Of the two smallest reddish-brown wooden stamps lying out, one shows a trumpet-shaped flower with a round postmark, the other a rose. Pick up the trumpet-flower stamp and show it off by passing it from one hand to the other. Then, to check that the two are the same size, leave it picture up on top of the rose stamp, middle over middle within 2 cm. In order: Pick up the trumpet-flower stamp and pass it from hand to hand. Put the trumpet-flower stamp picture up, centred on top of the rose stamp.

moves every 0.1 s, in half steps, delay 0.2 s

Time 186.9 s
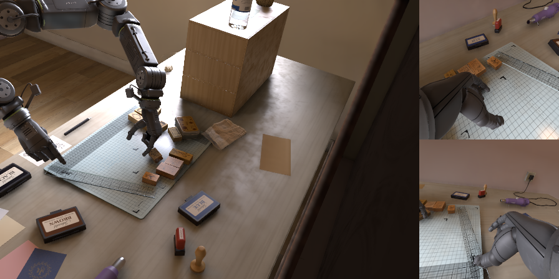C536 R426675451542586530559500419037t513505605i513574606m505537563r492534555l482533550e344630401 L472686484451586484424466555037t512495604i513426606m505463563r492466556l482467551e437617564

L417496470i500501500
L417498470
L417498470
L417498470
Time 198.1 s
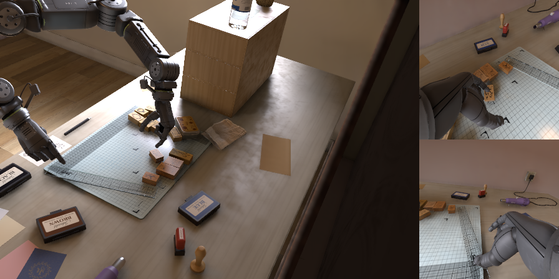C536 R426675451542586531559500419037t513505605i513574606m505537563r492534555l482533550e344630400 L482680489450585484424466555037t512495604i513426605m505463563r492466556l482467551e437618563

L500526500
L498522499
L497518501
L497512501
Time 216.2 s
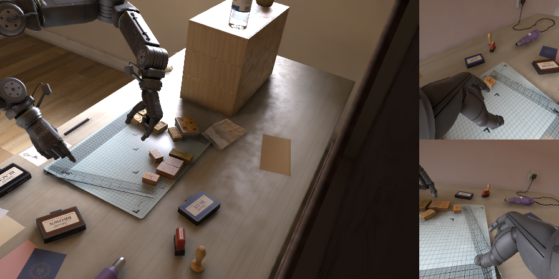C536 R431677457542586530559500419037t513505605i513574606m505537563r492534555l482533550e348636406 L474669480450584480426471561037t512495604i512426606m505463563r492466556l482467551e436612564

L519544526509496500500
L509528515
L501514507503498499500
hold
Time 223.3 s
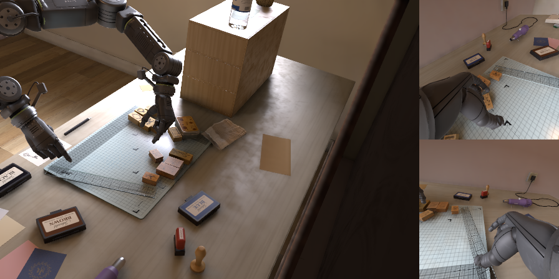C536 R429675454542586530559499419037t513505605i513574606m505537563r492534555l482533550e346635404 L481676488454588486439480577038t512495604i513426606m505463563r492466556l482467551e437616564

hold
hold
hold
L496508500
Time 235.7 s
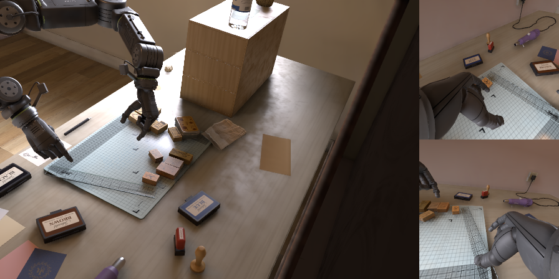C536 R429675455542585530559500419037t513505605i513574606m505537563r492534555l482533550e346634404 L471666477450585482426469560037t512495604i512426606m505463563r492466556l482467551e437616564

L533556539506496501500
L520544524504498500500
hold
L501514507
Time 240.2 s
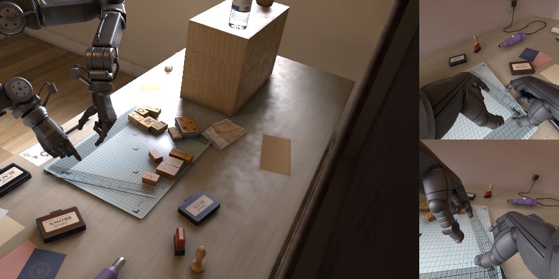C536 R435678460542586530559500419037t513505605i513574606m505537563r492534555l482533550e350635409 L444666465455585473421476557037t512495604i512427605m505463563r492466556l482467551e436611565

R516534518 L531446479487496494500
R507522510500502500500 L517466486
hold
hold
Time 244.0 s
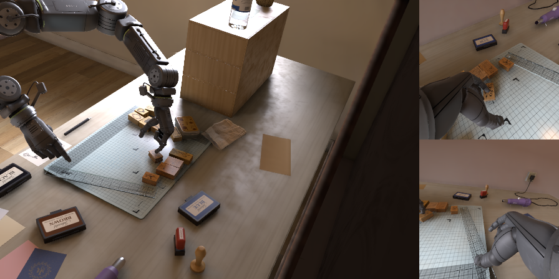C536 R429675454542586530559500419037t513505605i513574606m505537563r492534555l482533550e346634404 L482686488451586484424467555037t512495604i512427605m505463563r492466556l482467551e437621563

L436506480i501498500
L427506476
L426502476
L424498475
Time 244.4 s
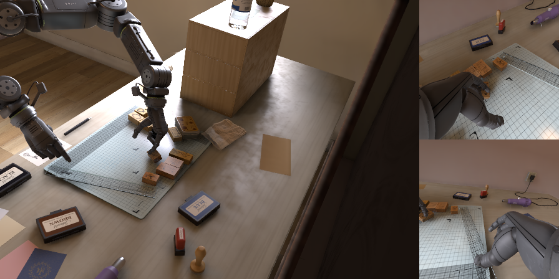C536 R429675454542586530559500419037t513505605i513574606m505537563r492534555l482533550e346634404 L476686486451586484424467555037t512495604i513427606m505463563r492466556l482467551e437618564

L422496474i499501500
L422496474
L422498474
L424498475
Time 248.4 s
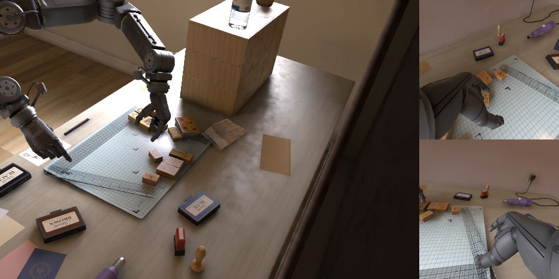C536 R429675454542585531559500419037t513505605i513574606m505537563r492534555l482533550e345635404 L479674486451585481423468556037t512495604i512427605m505463563r492466556l482467551e436613565

hold
hold
hold
hold
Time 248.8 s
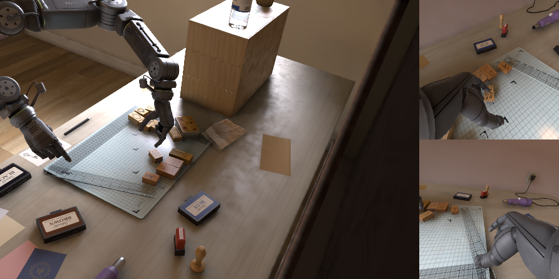C536 R429674454542585531559500419037t513505605i513574606m505537563r492534555l482533550e345635403 L481680488450585484424466555037t512495604i512427605m505463563r492466556l482467551e437618564

L497506501
L497516501
L497524501
L497528501
L497524501
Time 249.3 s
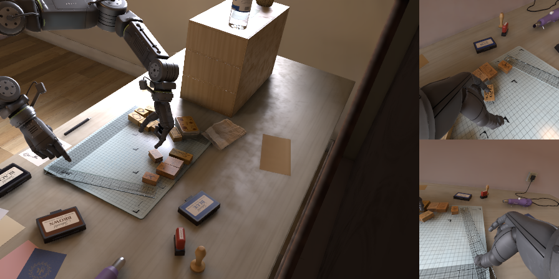C536 R429674454542585531559500419037t513505605i513574606m505537563r492534555l482533550e345635403 L481681489450585484424466555037t512495604i512427605m505463563r492466556l482467551e437618563

L497520501
hold
L496506500
L488504497i500499500
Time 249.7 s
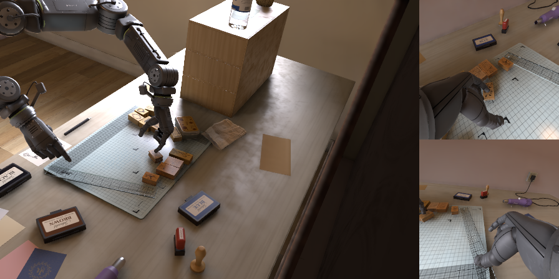C536 R429674454542585531559500419037t513505605i513574606m505537563r492534555l482533550e345635403 L481685489450585484424466555037t512495604i512427605m505463563r492466556l482467551e437620563

L478504495
L465504489
L452504485
L436504480
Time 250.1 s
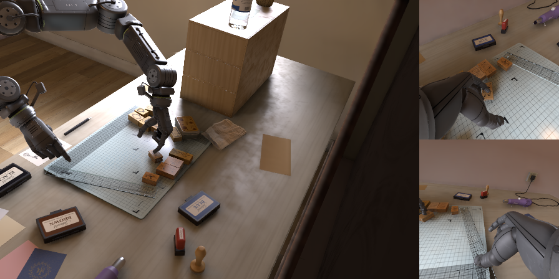C536 R429674454542585531559500419037t513505605i513574606m505537563r492534555l482533550e345635403 L480685488451586484424467555037t512495604i512427605m505463563r492466556l482467551e437620563

L427504476i500498500
L426500476i500499500
R497498501 L424496475
L422496474i500501500
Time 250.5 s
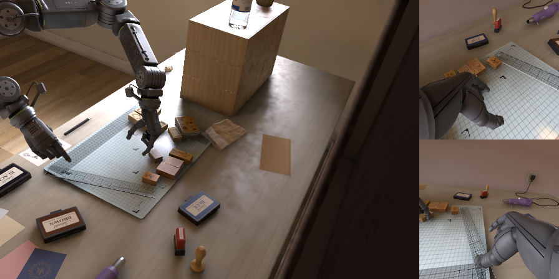C536 R429675454542585531559500419037t513505605i513574606m505537563r492534555l482533550e345635403 L472686485451586484424466555037t512495604i513426605m505463563r492466556l482467551e437617564

L423496472
L423498472
L424498475
L422498474
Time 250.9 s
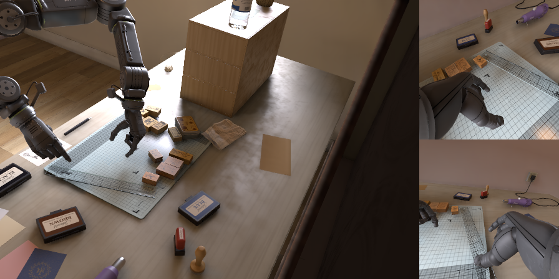C536 R429675454542585531559500419037t513505605i513574606m505537563r492534555l482533550e345635403 L460686480450585484424466555037t512495604i513426605m505463563r492466556l482467551e436613565

L424498475
L423498472
L425498473
L432498476
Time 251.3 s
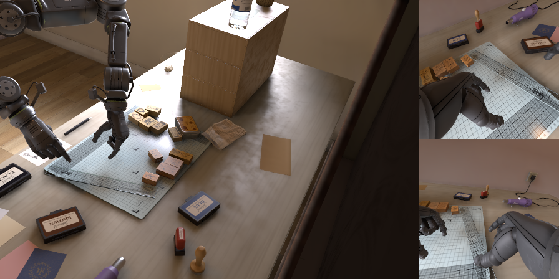C536 R429675454542585531559500419037t513505605i513574606m505537563r492534555l482533550e345635403 L448686476450585484424466555037t512495604i513427605m505463563r492466556l482467551e436613565

L441498480
L454498486
L465496489
L480476491
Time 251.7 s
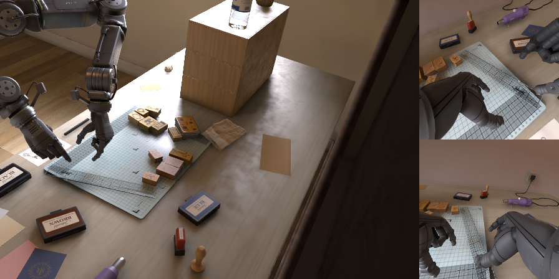C536 R429675454542585531559500419037t513505605i513574606m505537563r492534555l482533550e345635403 L438686472450585484424466555037t512495604i513427605m505463563r492466556l482467551e437617564

R499500502 L494452493498500499500
R509502510 L515422487491498496500
R521506522 L534400478484498493500
R538516539 L552388466478496490500
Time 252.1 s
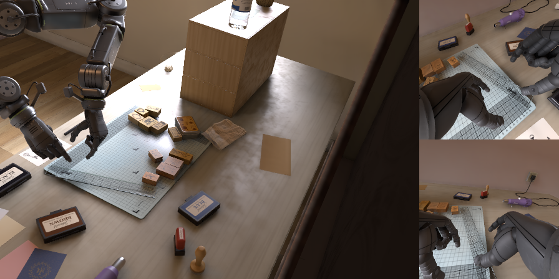C536 R429675454542585531559500419037t513505605i513574606m505537563r492534555l482533550e345635403 L436682471451585484424466555037t512495604i513427605m505463563r492466556l482467551e437617564

R550526549 L564388461474496490500
R550538549500500500500 L566400459474494490500
R542542543 L560412463475496491500
R528540530 L546430470482496492500
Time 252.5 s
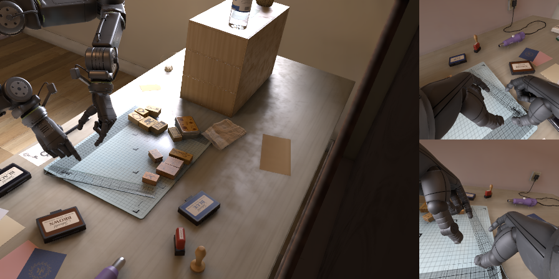C536 R435678460542586531559500419037t513505605i513574606m505537563r492534555l482533550e350636409 L444666466455585473421476557037t512495604i513427605m505463563r492466556l482467551e436612565

R516534518500500500500 L531448479487496494500
R507522510 L516466488
hold
hold
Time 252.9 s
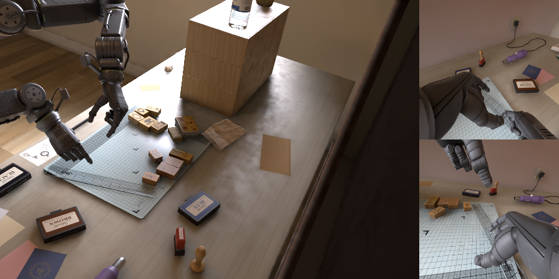C536 R440684465541586531559500420037t513505605i513574606m505537563r492534555l482533550e354639416 L452655461459584464419485557037t512495604i513427605m505463563r492466556l482467551e436613564

L498496499498500499500
hold
hold
hold
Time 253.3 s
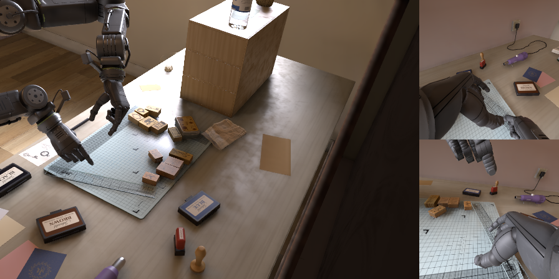C536 R440685465541586531559500419037t513505605i513574606m505537563r492534555l482533550e354639417 L453654460460584463419486557037t512495604i513427605m505463563r492466556l482467551e436614564

R492488494 L513504515502500501500
R482476487 L530510531508502501500
R467462472 L555522553512502503500
R453456459 L574532570515504507500
R449458453 L586544582516504507500
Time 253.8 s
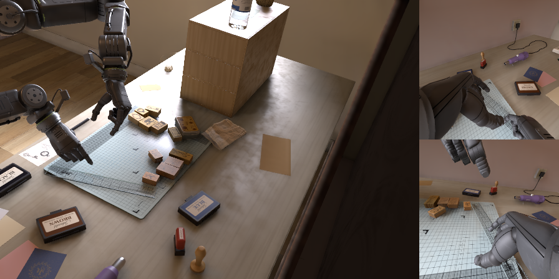C536 R439684464541586531559500419037t513505605i513574606m505537563r492534555l482533550e354639416 L455654462459584464419485557037t512495604i513427605m505463563r492466556l482467551e436612565

R450464456 L589554586518504508500
R460472462 L587566585519504506500
R468478473 L580576580519504506500
L568580568517504506500
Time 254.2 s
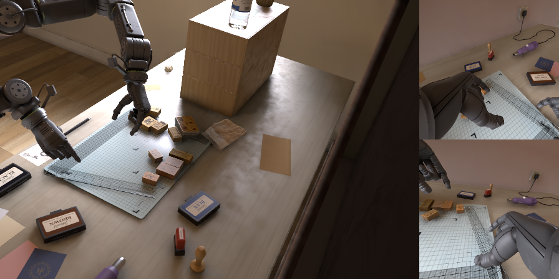C536 R433677458542586531559500419037t513505605i513574606m505537563r492534555l482533550e349635408 L467661474455585472421477557037t512495604i513427605m505463563r492466556l482467551e434608566

R488492492 L553580554515502505500
L534568537512502503500
L520552524508502501500
L510532513
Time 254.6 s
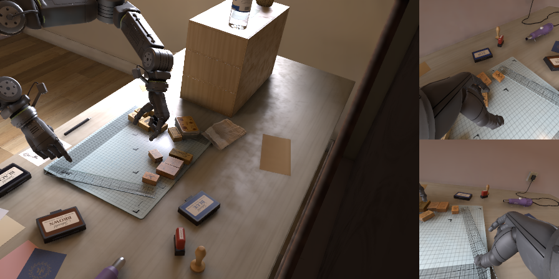C536 R429675454542586531559500419037t513505605i513574606m505537563r492534555l482533550e346634404 L478673485451585481424469556037t512495604i513427605m505463563r492466556l482467551e436613565

hold
L498506504503500499500
hold
L497500501
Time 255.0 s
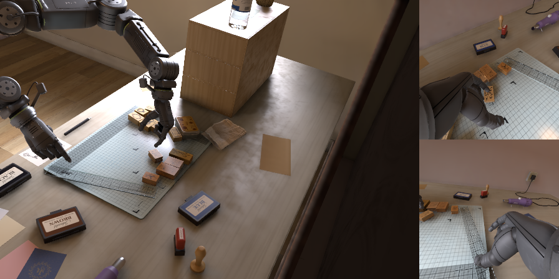C536 R429675454541586531559500419037t513505605i513574606m505537563r492534555l482533550e346634403 L481680488450585484424466556037t512495604i513427605m505463563r492466556l482467551e437618564

hold
hold
L497506501
L497514501
L497522501
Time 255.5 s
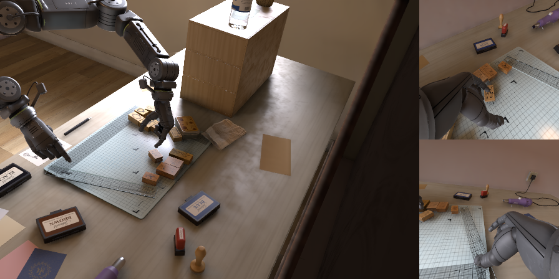C536 R429675454541586531559500419037t513505605i513574606m505537563r492534555l482533550e346634403 L481680488450585484424466556037t512495604i513427605m505463563r492466556l482467551e437618564

L497526501
L497524501500498500500
L497520501
hold
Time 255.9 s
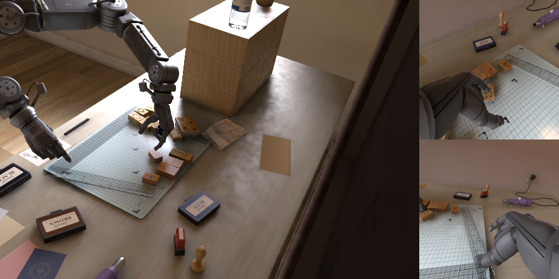C536 R429675454541586531559500419037t513505605i513574606m505537563r492534555l482533550e346634403 L481683488450585484424466556037t512495604i513427605m505463563r492466556l482467551e437619563

L496504498
L488502497
L479502493
L465502489i500499500
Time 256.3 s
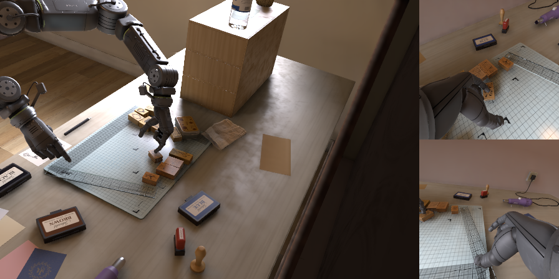C536 R429675454541586531559500419037t513505605i513574606m505537563r492534555l482533550e346634403 L481685488450585484424466555037t512495604i513427605m505463563r492466556l482467551e437620563

L452502485
L438502481i500498500
L429502477
L426498476
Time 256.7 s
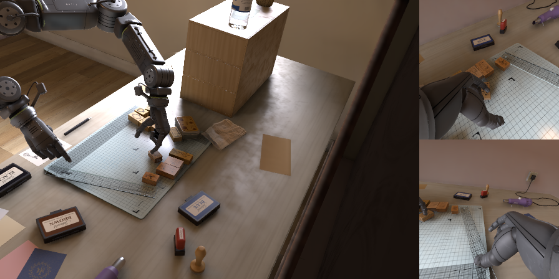C536 R429675454541586531559500419037t513505605i513574606m505537563r492534555l482533550e346634403 L478685487451586484423467555037t512495604i513427605m505463563r492466556l482467551e437618564

L422496474i500501500
L422498474i500501500
L423498472
L425498473
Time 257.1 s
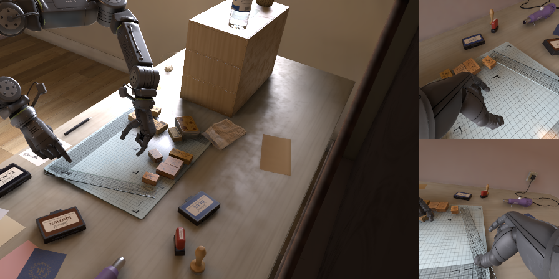C536 R429675454541586531559500419037t513505605i513574606m505537563r492534555l482533550e346634403 L467686483451585484424466555038t512495604i513426605m505463563r492466556l482467551e436615565

L425498473
L424498475
L422498474
L422498474
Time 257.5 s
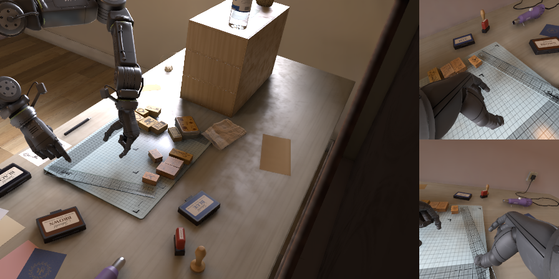C536 R429675454541586531559500419037t513505605i513574606m505537563r492534555l482533550e346634403 L456686479450585484424466555037t512495604i513426605m505463563r492466556l482467551e436613565

L425498473
L432498476
L441498480
L455498484
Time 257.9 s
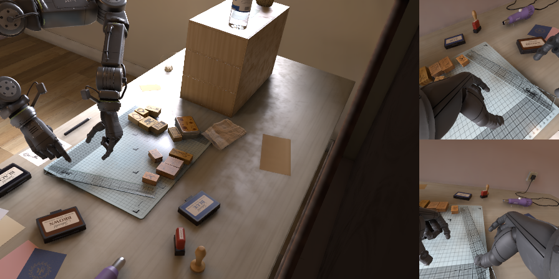C536 R429675454541586531559500419037t513505605i513574606m505537563r492534555l482533550e346634403 L444686474450585484424466555037t512495604i513426605m505463563r492466556l482467551e436615565

L465494489
L482476492
R499498502 L494454493498500499500
R509502510 L515422487491500496500
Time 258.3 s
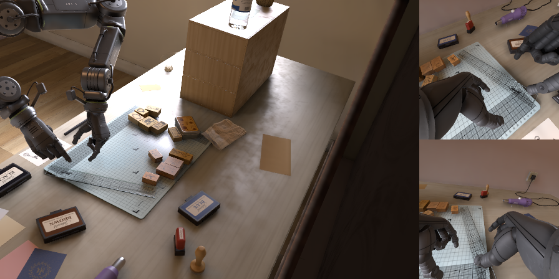C536 R429675454541586531559500419037t513505605i513574606m505537563r492534555l482533550e346634403 L436686471450585484424466555037t512495604i513426605m505463563r492466556l482467551e437618564

R521506522 L534400478484498493500
R538516539 L552388466478496490500
R550524551 L564388461474494490500
R550534549 L566400459474494490500
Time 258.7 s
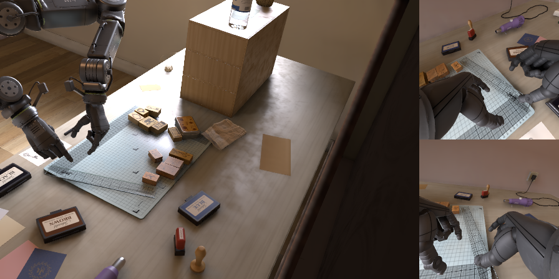C536 R430675455541586531559500419037t513505605i513574606m505537563r492534555l482533550e347634405 L438676469452586481423469556037t512495604i513426605m505463563r492466556l482467551e436614565

R543540541e533528559 L560412463477496492500
R528540530 L546430470482496492500
R516534518 L531446479485498493500
R507522510 L516468488
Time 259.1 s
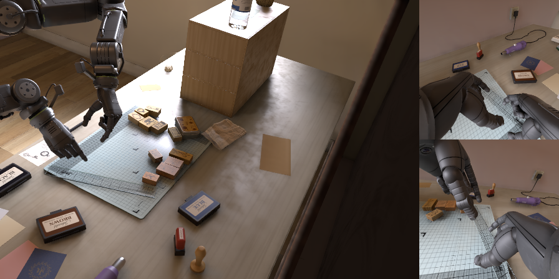C536 R438680463541586531559500419037t513505605i513574606m505537563r492534555l482533550e353636414 L448660463457585469420480557037t512495604i513426605m505463563r492466556l482467551e436612565

L507482494
hold
hold
hold
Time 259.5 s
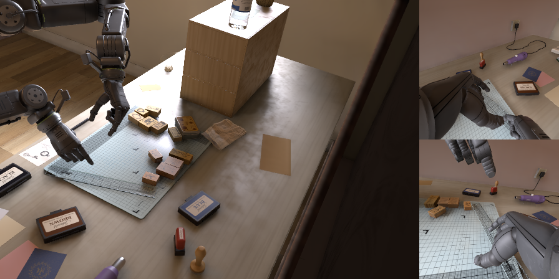C536 R440685465541586531559500419037t513505605i513574606m505537563r492534555l482533550e354639417 L453654460459584463419486557037t512495604i513426605m505463563r492466556l482467551e436614564

R489486495 L513504515504500502500
R480474487 L530510531507500503500
R465462471 L554522555512502503500
R453456459500502500500 L573532572515502505500
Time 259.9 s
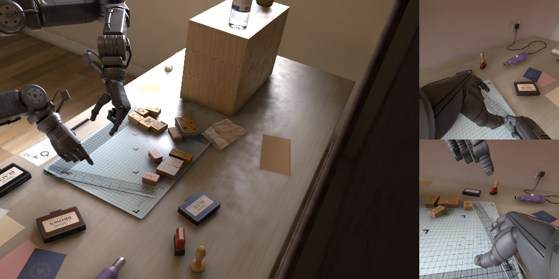C536 R440684465541586531559500419037t513505605i513574606m505537563r492534555l482533550e354639417 L454654461459584464419485557037t512495604i513426605m505463563r492466556l482467551e436613564

R448458455 L583544583517504506500
R450464456 L589554586519504506500
R460472462 L587568585519504506500
R468478473 L580578580519504506500
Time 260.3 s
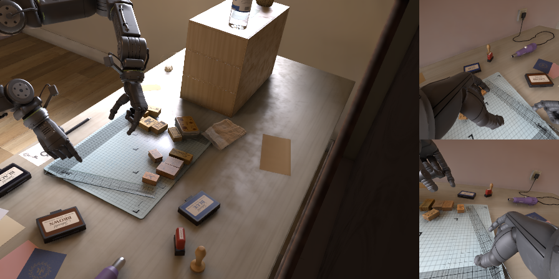C536 R433678459542586530559500419037t513505605i513574606m505537563r492534555l482533550e350636410 L465660472456585471421478557037t512495604i513426605m505463563r492466556l482467551e434608566

L566582569516502507500
R488492492 L553578554515502505500
L536568538512502503500
L522554525508502501500
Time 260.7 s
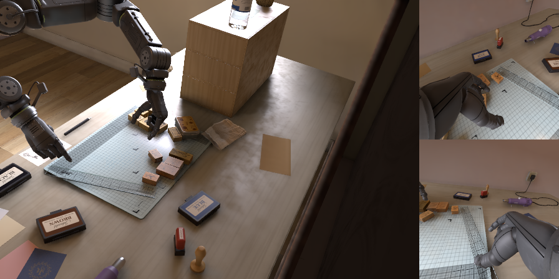C536 R429675454542586530559500419037t513505605i513574606m505537563r492534555l482533550e346634404 L477671484452585480423470556037t512495604i513426605m505463563r492466556l482467551e435611566

L510534513
hold
L499504502503500499500
hold
